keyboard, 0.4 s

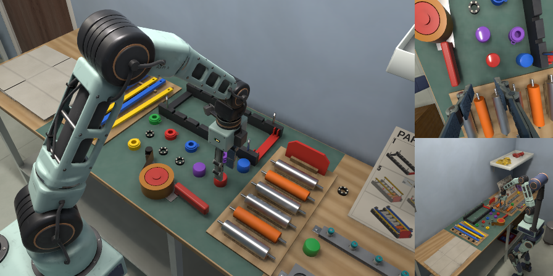R 68 790 678, 0 100 1, 60 -1 80, 47. Base. Camera 924, 2 70 71, 100 -2 0

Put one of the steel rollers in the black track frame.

> d18 f24 s87
